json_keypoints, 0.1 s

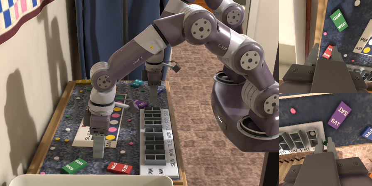R 369 -142 852, 0 -1 -100, 4 -100 1, 15. L 540 268 890, 9 1 -100, 0 -100 -1, 40. Base. Camera 430 1117 1466, 0 -90 -43, -100 0 0
{"right": {"points": [368.7, -140.1, 972.1, 368.5, -124.1, 851.9, 369.9, -159.2, 852.4]}, "left": {"points": [529.7, 267.3, 1009.5, 540.4, 237.9, 889.8, 540.5, 298.3, 890.2]}, "base": [0.0, 0.0, 0.000]}

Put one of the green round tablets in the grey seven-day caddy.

{"right": {"points": [378.8, -115.7, 965.4, 377.8, -99.7, 845.3, 380.8, -132.7, 845.5]}, "left": {"points": [529.8, 267.3, 1009.5, 540.5, 237.8, 889.7, 540.7, 298.2, 890.2]}, "base": [0.0, 0.1, 0.000]}
